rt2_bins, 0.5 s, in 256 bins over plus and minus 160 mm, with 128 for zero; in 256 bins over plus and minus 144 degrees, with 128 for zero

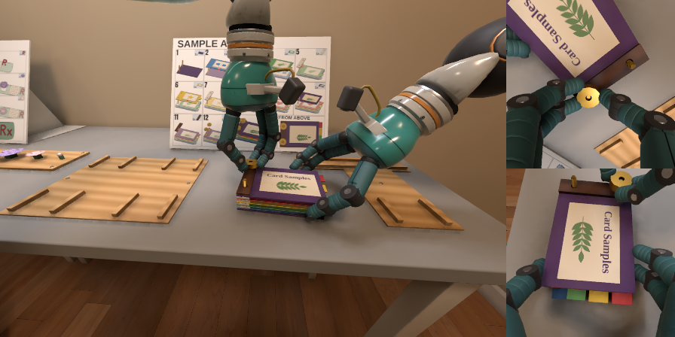R 418 -104 27, 11 67 -73, 99 -9 7, 87, tips 0 -53 145, 12 52 146, -12 50 146. L 462 -13 52, -1 1 -100, -60 80 1, 15, tips 0 16 145, 12 -15 146, -12 -16 146. Base. Head -3 30. Camera 198 -4 188, 87 -4 -50, -5 -100 0

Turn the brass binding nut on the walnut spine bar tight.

0 128 128 128 128 128 128 110 128 128 128 128 128 128 128 128 128 129 128 128 127 128 75 255 128 128 128 128 128 128 128 128 128 128 128 128 128 128
